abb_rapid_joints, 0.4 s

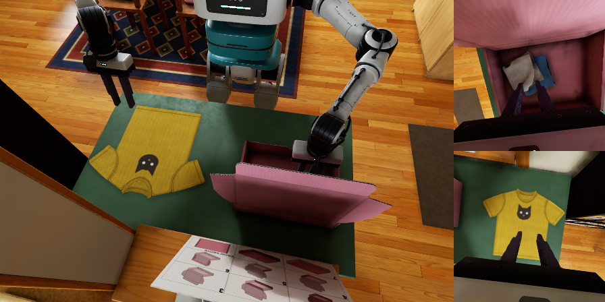R joints 130 53 -123 100 -75 78 41, 507 -300 251, 21 0 -98, 0 -100 0, 40. L joints 90 40 -94 66 90 -84 27, 589 319 111, 4 2 -100, 2 -100 -2, 33. Torso joints 328. Base. Camera 968 180 903, -46 -15 -87, -22 97 -5
T_ROB_R: MoveAbsJ [130.1,52.5,-123.2,99.9,-75.0,77.6,40.7], vmax, fine, tool0;
T_ROB_R: g_MoveTo 40.2;
T_ROB_L: MoveAbsJ [89.8,40.2,-94.2,66.0,89.6,-84.2,27.2], vmax, fine, tool0;
T_ROB_L: g_MoveTo 33.2;
Set_torso [328.0];
Set_base [0.0,0.0,0.0];

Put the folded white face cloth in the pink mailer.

T_ROB_R: MoveAbsJ [130.1,52.5,-123.2,99.9,-75.0,77.6,40.8], vmax, fine, tool0;
T_ROB_L: MoveAbsJ [89.5,41.5,-93.7,66.9,90.2,-84.3,25.7], vmax, fine, tool0;
